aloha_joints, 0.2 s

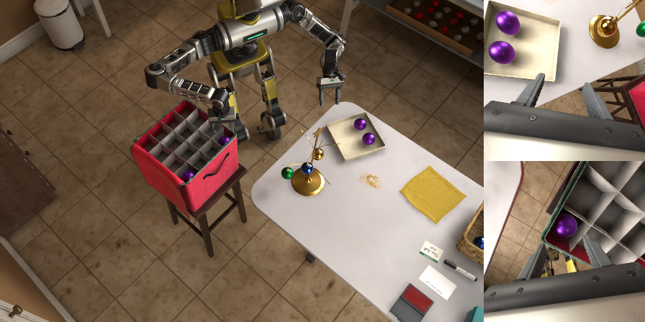R joints 118 63 -110 107 -76 91 63, 414 -297 994, 0 0 -100, -35 -94 0, 63. L joints 22 42 -16 129 -134 90 32, 449 210 916, 56 -23 -79, -21 -97 14, 65. Torso joints 371. Base. Camera 1414 -634 2569, -46 19 -87, 43 90 -3
[0.380, 0.736, -0.277, 2.253, -2.344, 1.573, 0.553, 0.59, 2.063, 1.093, -1.921, 1.871, -1.333, 1.594, 1.104, 0.57, 0.371, 0.000, 0.000, 0.000]

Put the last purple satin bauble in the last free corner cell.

[0.426, 0.751, -0.290, 2.114, -2.374, 1.614, 0.575, 0.62, 2.063, 1.092, -1.921, 1.871, -1.333, 1.594, 1.104, 0.57, 0.371, 0.000, 0.000, 0.000]
